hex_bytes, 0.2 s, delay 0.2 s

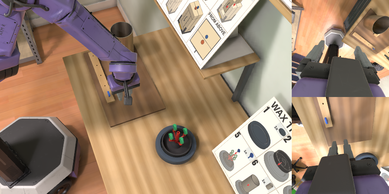R -73 895 600, -5 99 13, 93 0 37, 22. L -285 701 980, 0 100 0, 71 0 -71, 94. Base. Camera 1010, 0 84 55, 100 0 0

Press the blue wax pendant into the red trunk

8CE78E8AC808800803C4E800800800800800800000800800800
